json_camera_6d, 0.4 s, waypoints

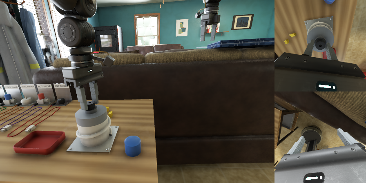R 400 -298 770, 5 94 33, 77 -25 59, 110. L -153 37 441, 5 94 34, -43 32 -84, 39. Camera 311, -5 -94 -33
{"right": {"position": [0.400, -0.298, 0.770], "rotation": [-0.635, -0.227, 0.738, 0.771, -0.249, 0.587], "gripper": 0.110}, "left": {"position": [-0.153, 0.037, 0.441], "rotation": [0.900, 0.107, -0.423, -0.434, 0.321, -0.842], "gripper": 0.039}}

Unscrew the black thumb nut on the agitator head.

{"right": {"position": [0.400, -0.298, 0.770], "rotation": [-0.635, -0.228, 0.738, 0.771, -0.249, 0.587], "gripper": 0.110}, "left": {"position": [-0.153, 0.038, 0.440], "rotation": [0.441, 0.283, -0.852, -0.896, 0.190, -0.401], "gripper": 0.039}}
